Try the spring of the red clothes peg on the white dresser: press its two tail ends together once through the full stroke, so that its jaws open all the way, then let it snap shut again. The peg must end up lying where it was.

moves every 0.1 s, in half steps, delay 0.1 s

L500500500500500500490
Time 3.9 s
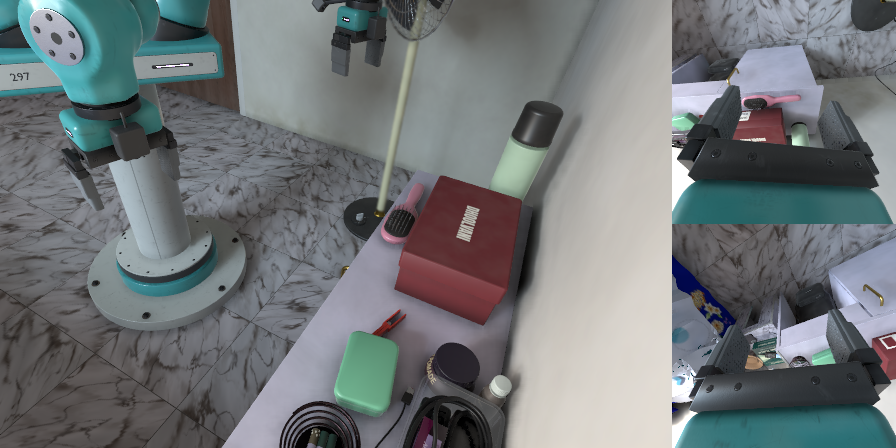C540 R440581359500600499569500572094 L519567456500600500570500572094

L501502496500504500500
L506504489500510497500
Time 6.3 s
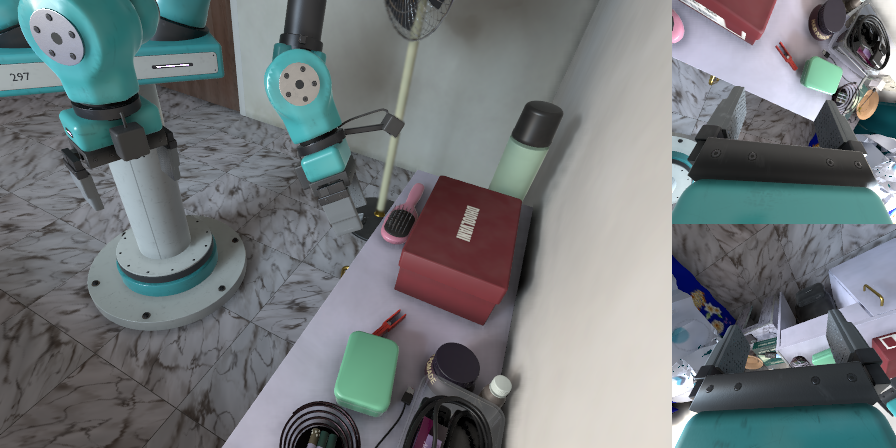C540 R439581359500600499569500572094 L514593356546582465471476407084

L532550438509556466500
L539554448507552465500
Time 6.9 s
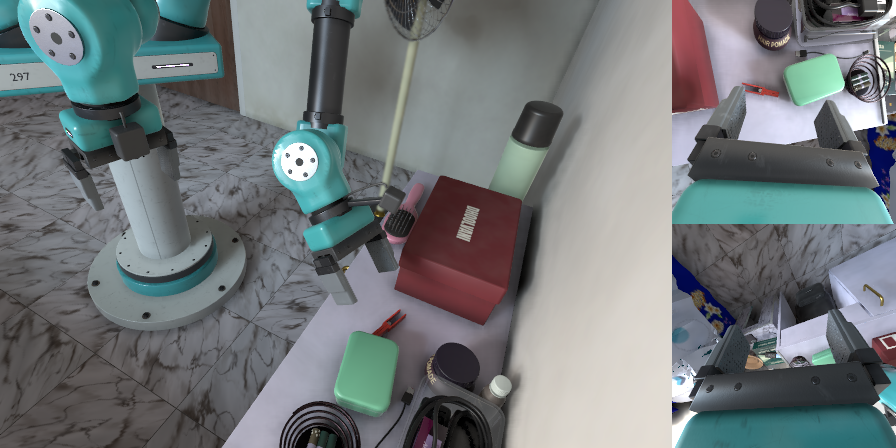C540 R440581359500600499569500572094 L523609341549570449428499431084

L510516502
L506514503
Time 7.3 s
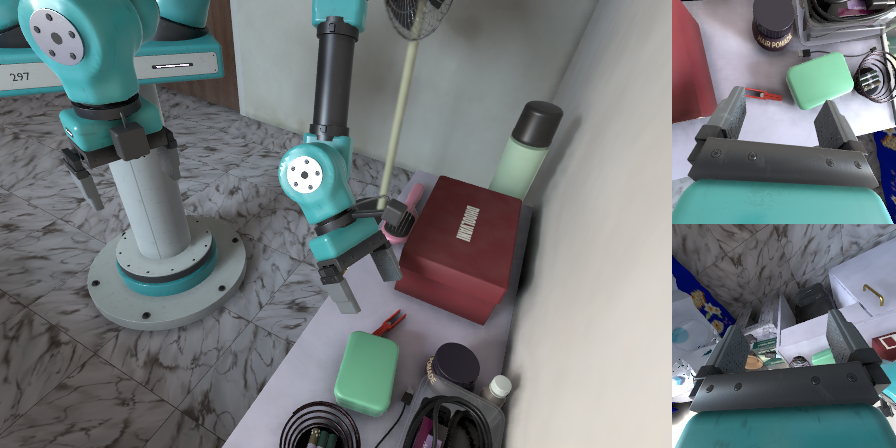C540 R440581359500600499569500572094 L524612342549570448427499431084

hold
L500502500
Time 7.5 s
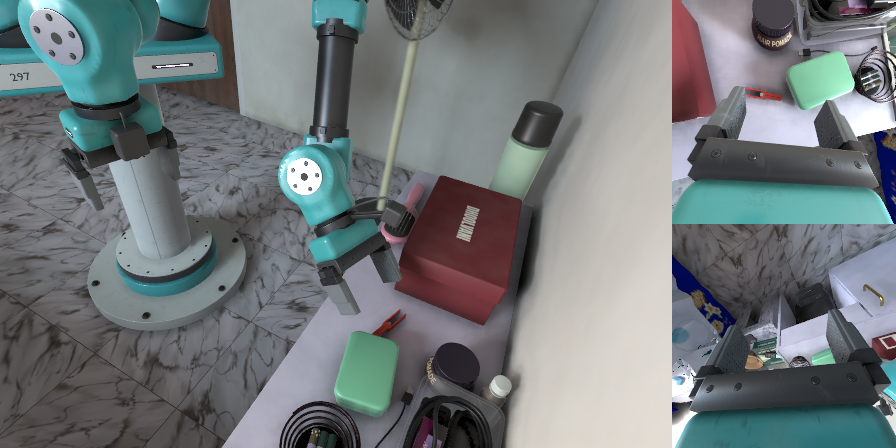C540 R440581359500600499569500572094 L524612342549570448427499431084

hold
hold
L500500500501500499495
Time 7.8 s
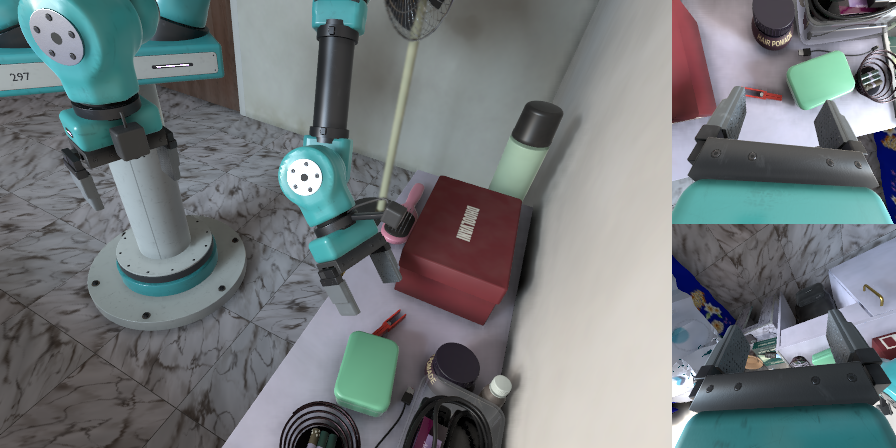C540 R440581359500600499569500572094 L524612342549570448427499431084

L500500500506500503500
L499502501508502509500
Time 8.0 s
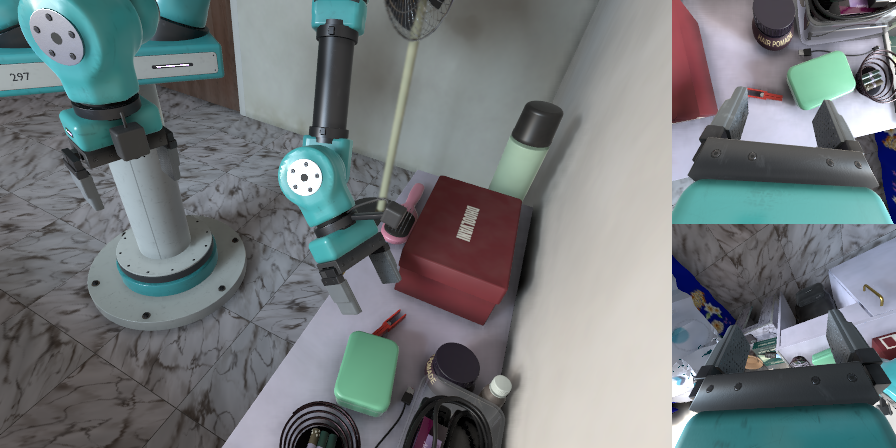C540 R440581359500600499569500572094 L524612342549571449427500431079

L503504503513502513500
L504506504518500516500
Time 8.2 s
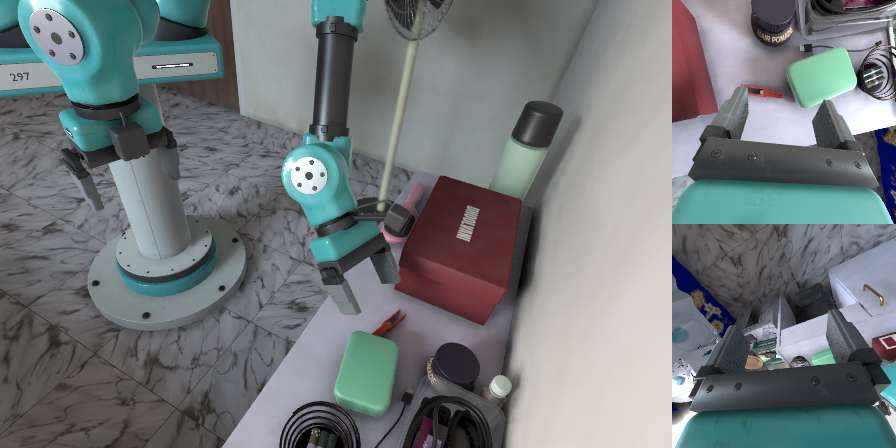C540 R440581359500600499569500572094 L524613342546574451427500432079

L503506503520500517500
L506506503517502514500
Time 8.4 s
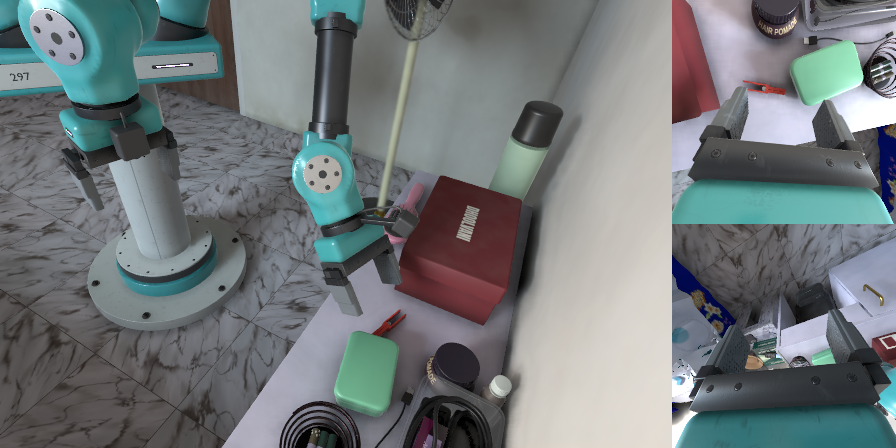C540 R440581359500600499569500572094 L524613342541580456427500432079

L508506503515500513500
L508508503514500511500
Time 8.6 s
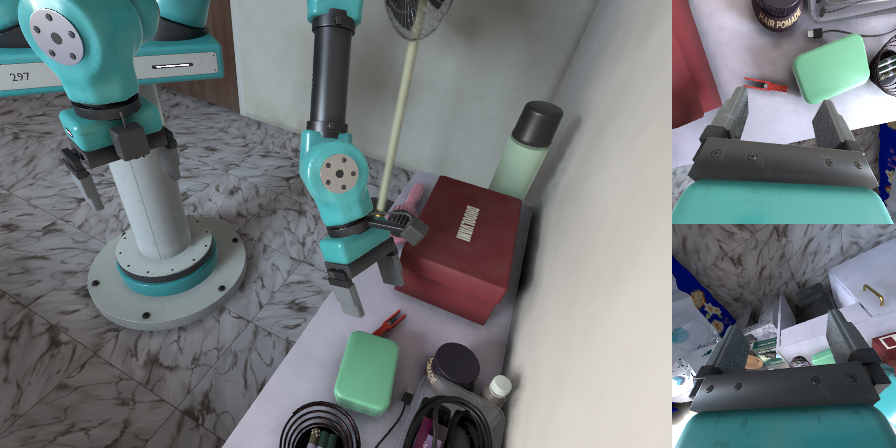C540 R440581359500600499569500572094 L526614343535586462426500432079

L508508503513500510500
L510508504511500509500
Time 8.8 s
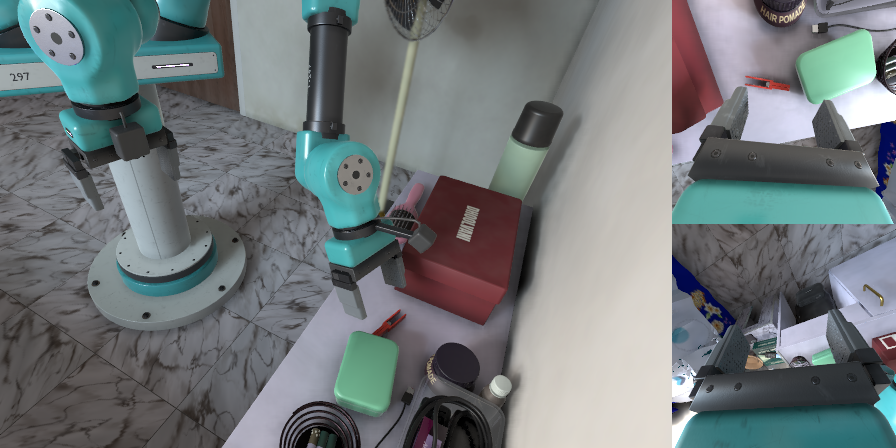C540 R440581359500600499569500572094 L527615343531589466426501432079

L508506503510500507500
L508508503510500510500
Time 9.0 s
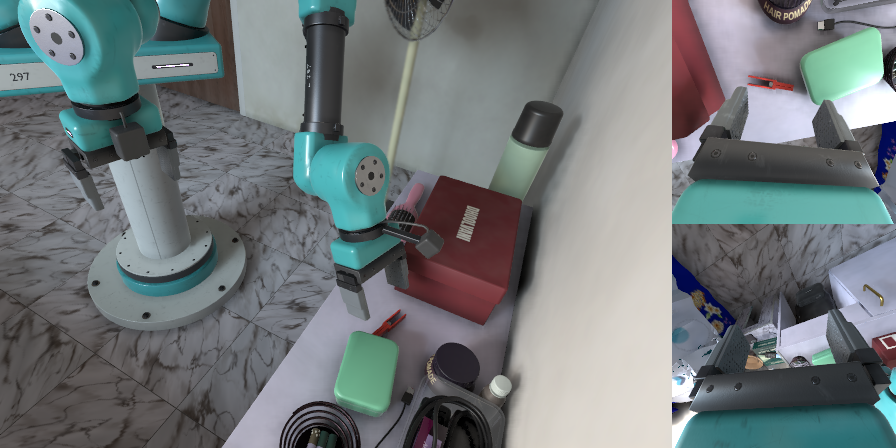C540 R440581359500600499569500572094 L528616343529591469426501433079

L511508503510500510500
L510506504510500507500
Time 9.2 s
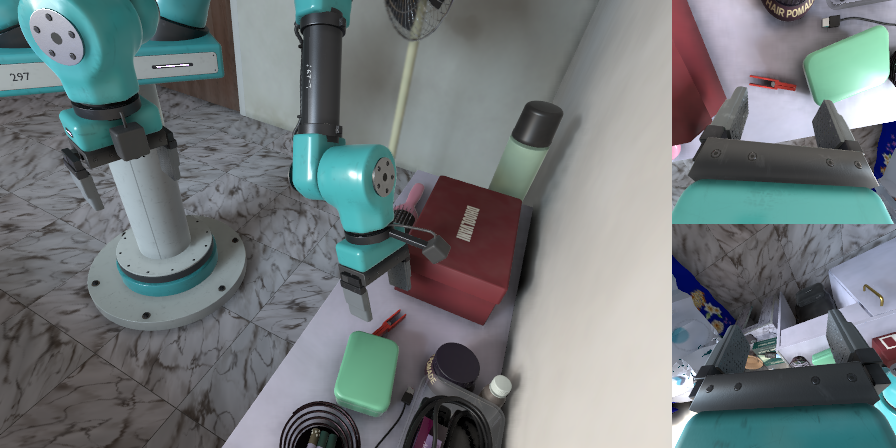C540 R440581359500600499569500572094 L528617343525593472426500433079

L510504504513500507500
L506506503513502510500
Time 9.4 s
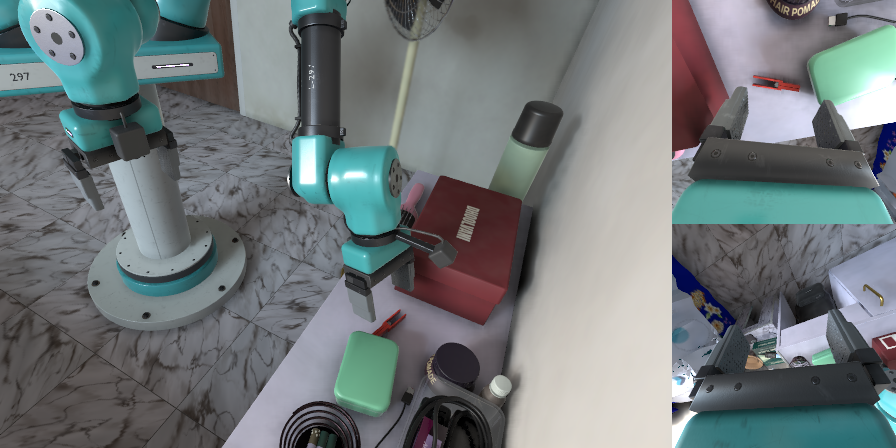C540 R440581359500600499569500572094 L530617344523594475426500433079

L503506503513502513500
L503504503514500511500
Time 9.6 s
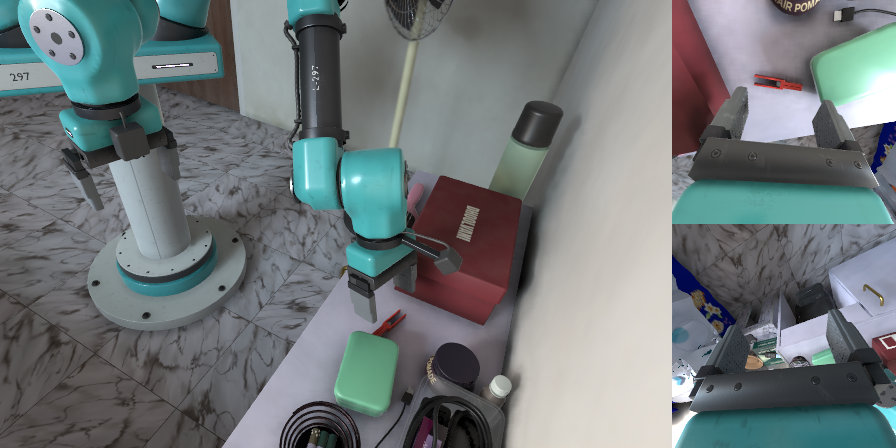C540 R440581359500600499569500572094 L530618344519596479425500434079

L499504501513500510500
L499502501510500507500
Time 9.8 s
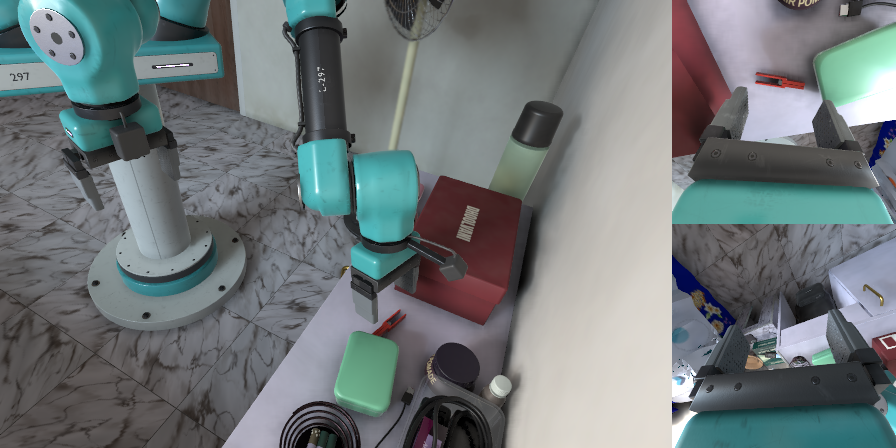C540 R440581359500600499569500572094 L530619344513598485425500434079

hold
hold
